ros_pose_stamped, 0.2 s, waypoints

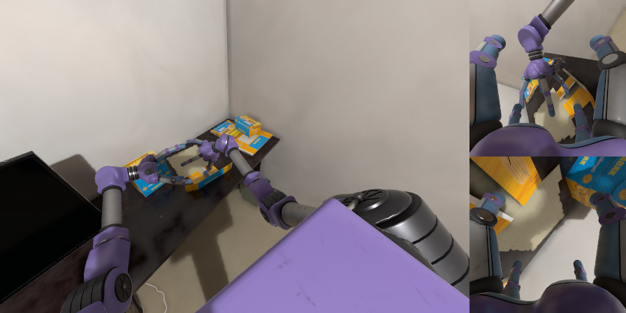R 817 -261 109, 64 43 -64, 68 8 73, 195, tips 0 -110 179, 109 0 179, 0 110 179, -109 0 179. L 676 -137 237, -6 -98 -21, -99 9 -13, 195, tips 0 110 179, 110 0 179, 0 -110 179, -110 0 179. Camera 89 -47 766, 61 -42 -67, -56 -83 0
right_pose: {position: {x: 0.8175, y: -0.2612, z: 0.1088}, orientation: {x: 0.547, y: 0.720, z: 0.403, w: 0.140}}
right_gripper: {position: 0.1954}
right_thumb: {thumb_x: 0.0000, thumb_y: -0.1099, thumb_z: 0.1788}
right_index: {index_x: 0.1094, index_y: 0.0000, index_z: 0.1790}
right_middle: {middle_x: 0.0000, middle_y: 0.1095, middle_z: 0.1789}
right_ring: {ring_x: -0.1094, ring_y: 0.0000, ring_z: 0.1790}
left_pose: {position: {x: 0.6760, y: -0.1374, z: 0.2366}, orientation: {x: 0.492, y: -0.601, z: 0.460, w: 0.430}}
left_gripper: {position: 0.1954}
left_thumb: {thumb_x: 0.0000, thumb_y: 0.1097, thumb_z: 0.1789}
left_index: {index_x: 0.1098, index_y: 0.0000, index_z: 0.1788}
left_middle: {middle_x: 0.0000, middle_y: -0.1098, middle_z: 0.1788}
left_ring: {ring_x: -0.1097, ring_y: -0.0001, ring_z: 0.1791}

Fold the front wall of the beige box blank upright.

right_pose: {position: {x: 0.8191, y: -0.2696, z: 0.0998}, orientation: {x: 0.534, y: 0.722, z: 0.413, w: 0.152}}
right_thumb: {thumb_x: 0.0000, thumb_y: -0.1096, thumb_z: 0.1789}
right_index: {index_x: 0.1093, index_y: 0.0000, index_z: 0.1790}
right_middle: {middle_x: 0.0000, middle_y: 0.1093, middle_z: 0.1790}
right_ring: {ring_x: -0.1093, ring_y: 0.0000, ring_z: 0.1790}
left_pose: {position: {x: 0.6760, y: -0.1369, z: 0.2361}, orientation: {x: 0.496, y: -0.596, z: 0.463, w: 0.430}}
left_thumb: {thumb_x: 0.0000, thumb_y: 0.1098, thumb_z: 0.1788}
left_index: {index_x: 0.1099, index_y: 0.0000, index_z: 0.1788}
left_middle: {middle_x: 0.0000, middle_y: -0.1099, middle_z: 0.1788}
left_ring: {ring_x: -0.1096, ring_y: -0.0002, ring_z: 0.1792}
